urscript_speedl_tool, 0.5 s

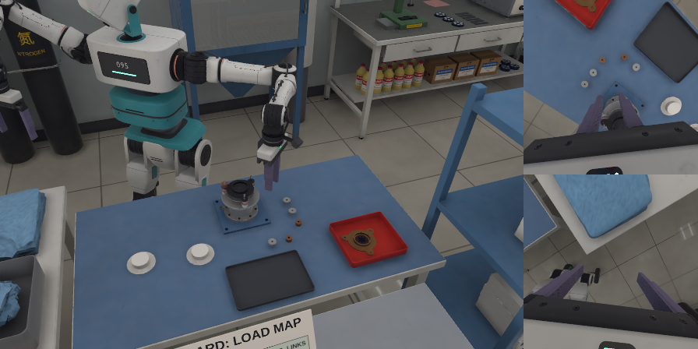R -878 842 1268, 0 100 0, -94 0 35, 128. L 32 898 1052, -1 100 1, -44 0 -90, 38. Base. Camera 1068, 0 63 77, 100 0 0

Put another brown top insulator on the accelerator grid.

speedl(in_tool([0.000, 0.000, 0.000, 0.00, 0.00, 0.00]), a=5) # right
rq_move(0) # right
speedl(in_tool([0.165, -0.032, 0.117, -0.01, 0.00, 0.32]), a=5) # left
rq_move(180) # left
set_base([0.000, 0.000, 0.000])
